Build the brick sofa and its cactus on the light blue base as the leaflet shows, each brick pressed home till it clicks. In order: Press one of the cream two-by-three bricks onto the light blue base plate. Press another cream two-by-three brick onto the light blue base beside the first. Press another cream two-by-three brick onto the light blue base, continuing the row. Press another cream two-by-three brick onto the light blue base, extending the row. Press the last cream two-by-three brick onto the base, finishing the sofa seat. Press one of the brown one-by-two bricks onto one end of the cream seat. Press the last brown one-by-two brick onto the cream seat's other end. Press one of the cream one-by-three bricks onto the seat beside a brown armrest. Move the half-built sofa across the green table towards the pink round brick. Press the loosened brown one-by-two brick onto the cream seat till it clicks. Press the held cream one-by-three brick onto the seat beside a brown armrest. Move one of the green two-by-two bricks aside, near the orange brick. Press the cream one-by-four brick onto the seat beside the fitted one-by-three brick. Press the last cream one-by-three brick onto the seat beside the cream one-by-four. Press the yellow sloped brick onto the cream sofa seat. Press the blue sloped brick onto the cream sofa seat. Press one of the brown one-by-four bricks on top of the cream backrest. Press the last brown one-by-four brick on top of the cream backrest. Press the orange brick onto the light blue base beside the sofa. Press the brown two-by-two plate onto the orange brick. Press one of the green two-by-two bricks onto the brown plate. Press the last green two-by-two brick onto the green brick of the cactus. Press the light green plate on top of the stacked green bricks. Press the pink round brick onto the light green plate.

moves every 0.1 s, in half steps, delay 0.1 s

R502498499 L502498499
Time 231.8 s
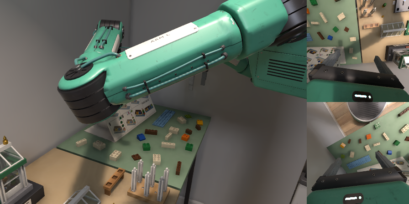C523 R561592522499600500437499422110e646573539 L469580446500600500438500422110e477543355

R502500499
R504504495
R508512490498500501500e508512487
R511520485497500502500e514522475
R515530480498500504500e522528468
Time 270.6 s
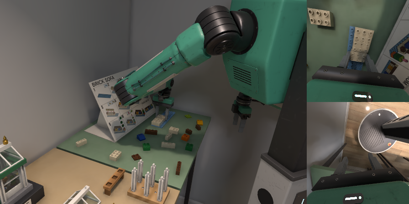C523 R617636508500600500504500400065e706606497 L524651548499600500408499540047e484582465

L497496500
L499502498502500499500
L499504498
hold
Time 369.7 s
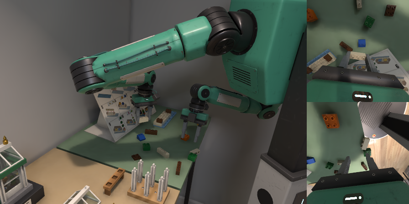C523 R553638471484594472587500451049e649609511 L500632505500600500412500452047e459557425

R517522471 L561512616500430500500
R506508488498500501500 L554522606500436500500
L542526578500450500500
L528524551501468502500
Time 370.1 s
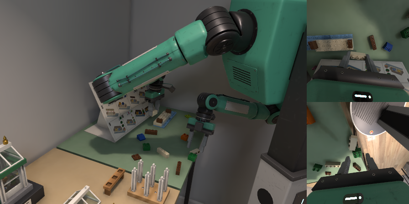C523 R557643464482593468587500450049e655611507 L512635530501600499447499415047e471574448

L514514524503484500500
L507504507
hold
hold
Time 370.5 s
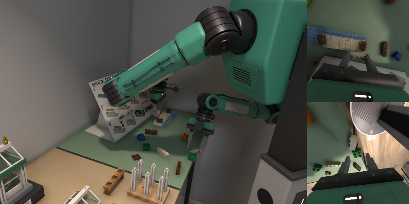C523 R557643464481593467587500450049e655611507 L516639537501600499460500408047e476578454

hold
hold
L498506497494498502500
L497516495491498501500
L499522498494498502500
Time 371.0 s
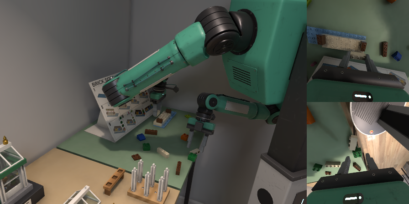C523 R557643464481593467587500450049e655611507 L516639537500600498461498408047e476579454

L502524499
L504518499e503502505
R502498499 L506512498
L506506498
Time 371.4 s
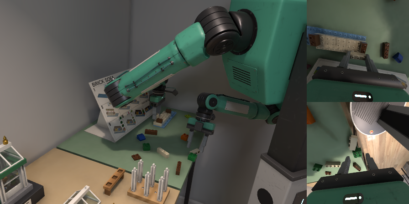C523 R557643464481593467587500450049e655611507 L516645537500600495462496408047e478580455

L507506500
L506504501
L504504502
hold
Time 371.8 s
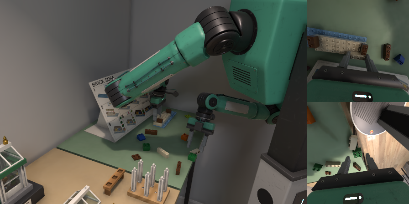C523 R557643464481593467587500450049e655611507 L516646537500600495461496408047e478580456

hold
L502508499
L502516496
L502518496
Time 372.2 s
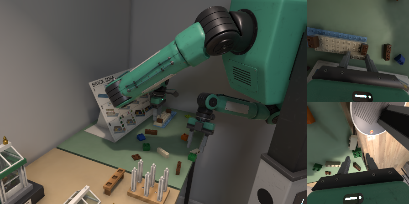C523 R557643464481593468587500450049e655611507 L516646537500600495462496408047e478580456

L502514496
L500506497
L502498499499500498510
L502496499499500498507
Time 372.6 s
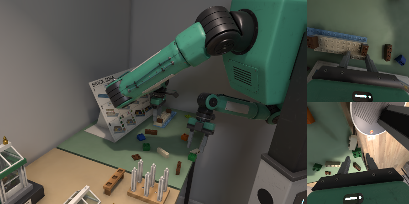C523 R557643464481593468587500450049e655611507 L516647537500600496462496408047e479581456

hold
hold
hold
hold
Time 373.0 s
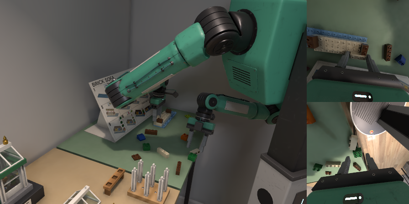C523 R557643464481593467587500450049e655611507 L516647537500600495462496408054e478581456

hold
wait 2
R499510496
R497522492
R495528489
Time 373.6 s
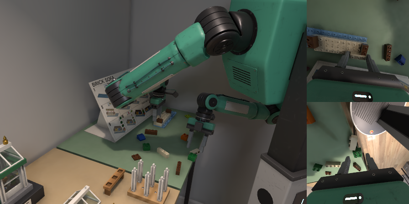C523 R557644464481593468587500450049e655611507 L516647537500600495462496408054e478581456

R496528488
R498524490
R500516493
hold
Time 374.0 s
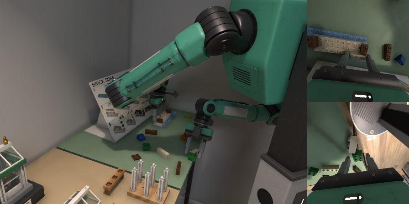C523 R555650462482593467587500450049e654612505 L516647537500600495462496408054e478581456

R502500499
R502500499500502503471
hold
R503498500500500500500
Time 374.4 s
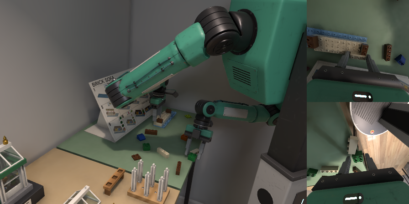C523 R555651461481593467587500450035e655612505 L516647537500600495462496408054e478581456

R503498500
R502498499
hold
hold
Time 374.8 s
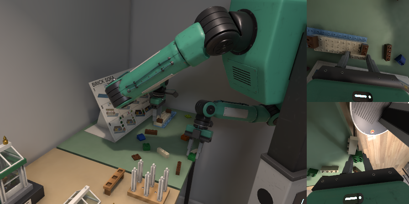C523 R555651461481593467587500450030e655612505 L516647537500600495462496408054e478581456

hold
R502476499
R502450503500502500500
R503418518500508500500
R506402537500518500500
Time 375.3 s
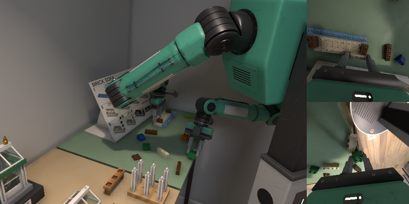C523 R555646462481593467586500449030e654612505 L516647537500600495462496408054e478581456

R509424576500538500500
R514460615500556500500e544498514 L502494499
R516486635500564500500e555500508 L502476499
R517498639502566499500e551500506 L503456493
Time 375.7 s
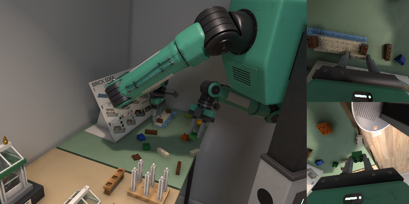C523 R556631477473592473571500429030e658611509 L516647537500600495462496408054e478580456

R516510638502566499500 L506450459500506500500
R515520633502566499500 L508456421500514500480
R512540623503560500500 L512474387502520499500
R512558608503552500500 L513490369502524499500e458470405
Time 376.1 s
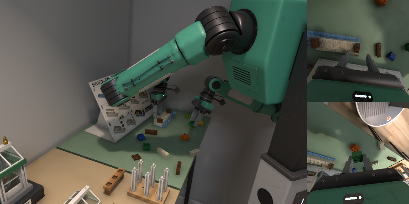C523 R559633506464593488531499405030e667611510 L517638530500600496457496410051e474577450

R512560580503540500500 L515500360502524499500e460462401
R509546552503526500500 L516500362502524499500
R504526524500512500500 L516500362502526499500
R503510508500504500500 L516502362502526499500
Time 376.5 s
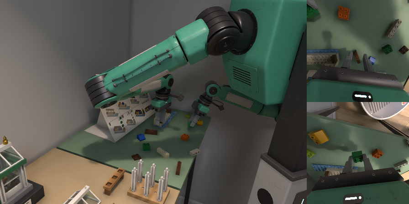C523 R561644524463593499502500400030e672611508 L520637502500600498442498418034e466570429

R502500499 L515516368502524499500
L514528380503520500500
L512534409501516502500
L508530445500510500500
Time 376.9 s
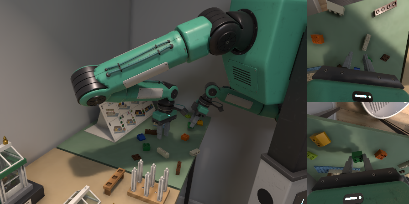C523 R561645525463593500500500400030e672611508 L522640474500600500429500430034e462559410

L504518475
L501506492
hold
hold
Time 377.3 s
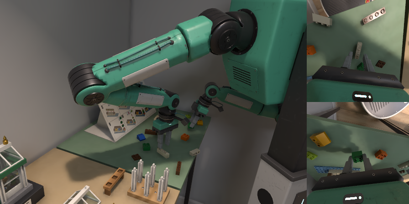C523 R561645525463593500500500400030e672611508 L523644467500600500426500433034e462557406

R502514499 L503510498500502500500
R502526499 L502524496
R502528499 L503534498
R502518499 L502534499
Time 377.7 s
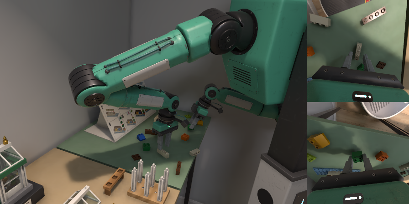C523 R561648525463593500500500400030e672612507 L523647467500600500425500433034e462558406

R503510500 L503526500501500502500e504512509
R503502500 L502516499
hold
hold
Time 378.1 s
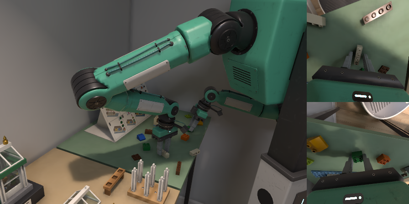C523 R561651525463593500500500400030e672612506 L523653467500600500425500434034e463561407

hold
R502498499501500502514 L503498500500500500474
hold
hold
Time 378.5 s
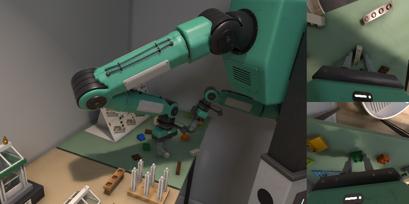C523 R561651525462593500500500400043e672612506 L523653467500600500425500434031e463561407

hold
hold
hold
L502476499
R504496499 L502452503500502500500
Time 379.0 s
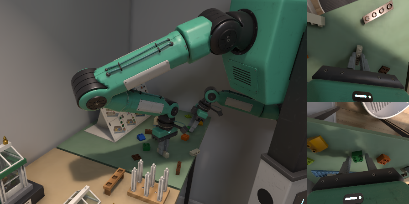C523 R561651525462593500500501400044e672612506 L523653467500600500425500434015e463561407

R510478498 L501430526500510500500
R517460493500500500521 L502422555500522500500
R513446469 L502444594500536500500
R505446438500498500500 L501476621498548501500
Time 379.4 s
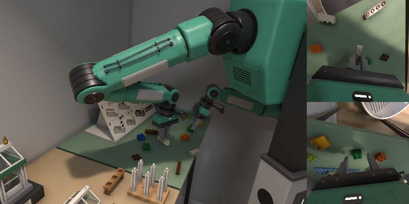C523 R563645524462593501500501400065e674611507 L523639475500600500418500442015e461558409

R493464402498484501500 L501492634498552501500
R485484384498464504500 L501496638501552502500e517538612
R484498399497434507500 L500498636503552500500
R489500428495408511500 L501498634503552500500
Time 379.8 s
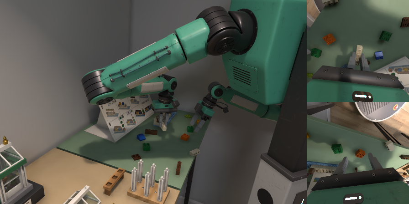C523 R561639503461592493518500402065e673613503 L523637503500600500403500476015e464567430

R492500450492394513500e476474580 L501498634500552500500
R494498456488390511500e457470579 L500498636501552502500
R494496456487390509500e434468570 L501498631501550502500
R492496454486390508500 L501500621503548500500
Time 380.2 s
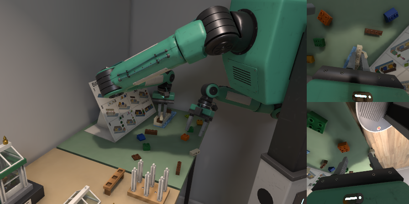C523 R559640492472588461581500441065e667608517 L522638532500600499401500514015e470570453

R494500456483392504500 L501504592503536500500
R492502457484392501500 L502506562503524500500
R492508457484394499500 L502504530500514500500
R494516460486402498500
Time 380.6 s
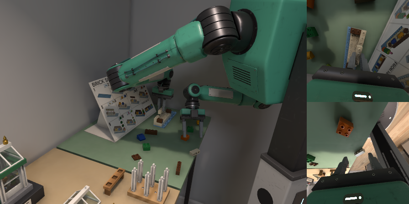C523 R557640483509583444599500516065e647601527 L522639550500600500407500537015e476570469

R495516469491422497500
R498512480493448497500e425464501
R500506490497474500500e455472509
R502502499500492500500
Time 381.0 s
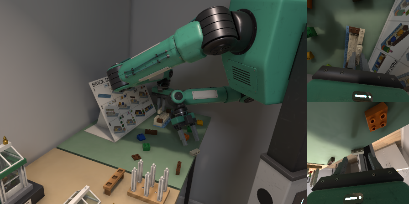C523 R556644477538578451578500562065e626593526 L522639550500600500408500538015e477570470

hold
hold
hold
hold
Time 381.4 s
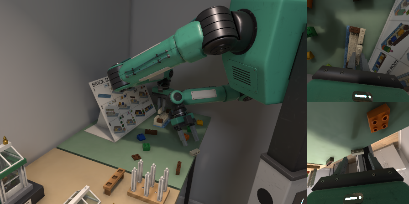C523 R556644477539579452578500563065e624592527 L522639550500600500408500538015e477570471

L502510503
L503522505
L503528500501500502500
L500524497
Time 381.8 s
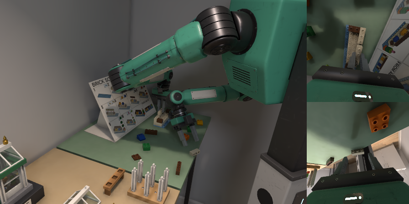C523 R556644477539579452578500563065e624592527 L522642551500600499408500538015e478571471

L499518496
L500512497
L503506498
L505506497
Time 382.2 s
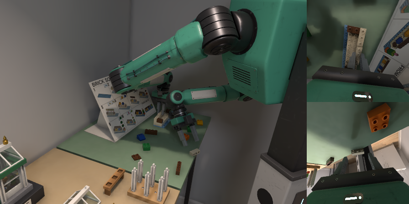C523 R556644477539579452578500563065e624592527 L522645551499600500408499538015e479572471

L500506497
L497506500
hold
hold
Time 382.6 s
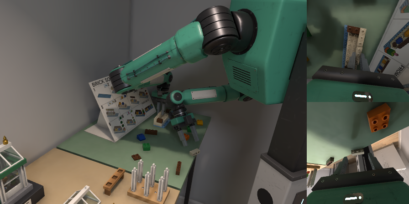C523 R556644477539579452578500563065e624592527 L522645551500600500408500538015e479572471

L499508498
hold
L499506498
L500500497
L502494496
L502496496
L502500496
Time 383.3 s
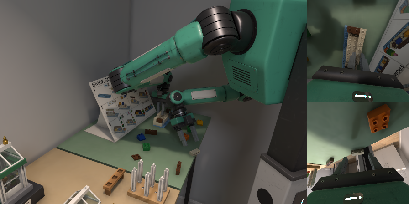C523 R555644477539579452578500563065e624592527 L522645550500600500408500538015e478572470

L505502497e501496504
hold
L500500500
L496500501
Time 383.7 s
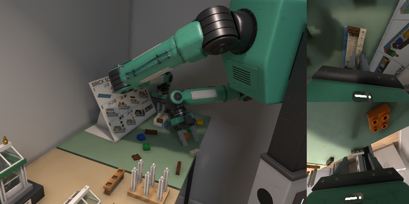C523 R556644477539579452578500563065e624592527 L522645550499600500408499538015e478572470

hold
hold
hold
L500510497
L502518496
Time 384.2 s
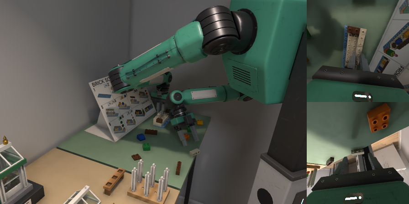C523 R556644477539579452578500563065e624592527 L521645550500600500408500538015e478571470

L502522496
L502518496
L502510496
L502500499499500498510
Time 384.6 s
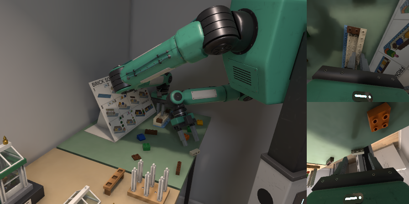C523 R556644476539579452578500563065e624591527 L521646550499600501408499538015e479572470

L502498499499500498507
hold
hold
hold
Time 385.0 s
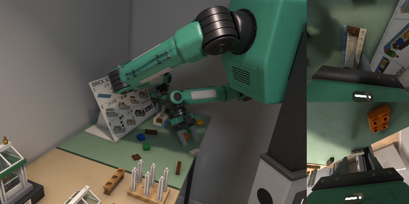C523 R555644477539579452578500563065e624592527 L521646550500600500408500538022e478572470

hold
hold
R505510494 L502472499
R511520488 L502442496500500500512
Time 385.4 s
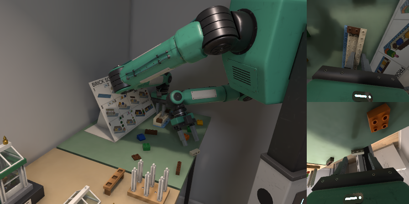C523 R556644477539579452578500563065e624592527 L521646550500600500408500538022e478572470

R515528483 L504408485
R516530481 L510396469
R516526484 L511430453
R512518486500500500471 L512478448
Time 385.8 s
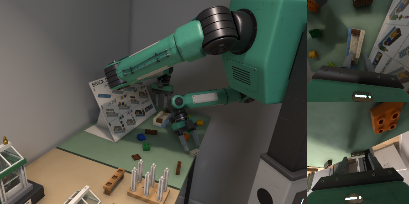C523 R558650474539579452578500563065e626594525 L522630547500600500408500538034e473567468

L509504464498502501500e490496485
hold
hold
hold
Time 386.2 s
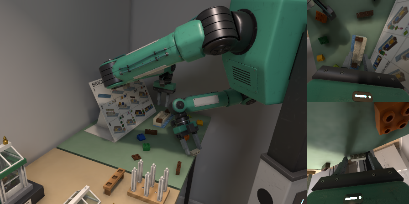C523 R559652472539578452578500563065e626595524 L523627540500600500408500539034e471565464

hold
hold
hold
hold
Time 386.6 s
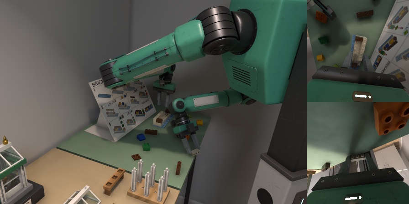C523 R559652472539578452578500563047e626595524 L523627540500600500408500539034e471565464

hold
R502476499
R501456502501500502500
R492456513512500511500
R482470523526500521500
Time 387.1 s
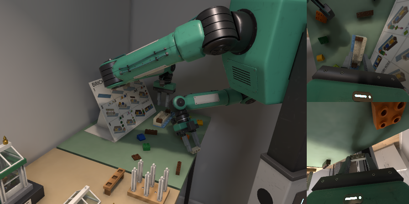C523 R559648472539579452578500563047e627594525 L523627540500600500408500539034e471565464

R475484530537500528500
R472494534540500533500
R473500538541500535500
R473500538542500532500
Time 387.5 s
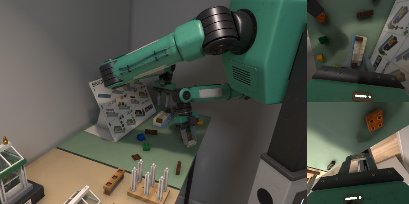C523 R554644478522594472578500563047e627590531 L523627540500600500408500539034e471565464

R470498538542500532500
R469498536543498534500
R470498538541498535500
R472498537541500535500
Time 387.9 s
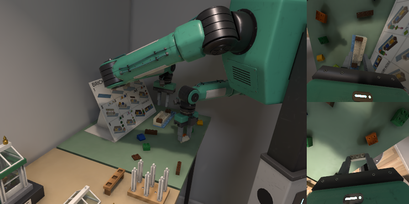C523 R547644487499600502578500563047e626586536 L523627540500600500408500539034e471565464

R471498539541500535500
R472498537543500534500
R472498537543500534500
R472498537543500534500
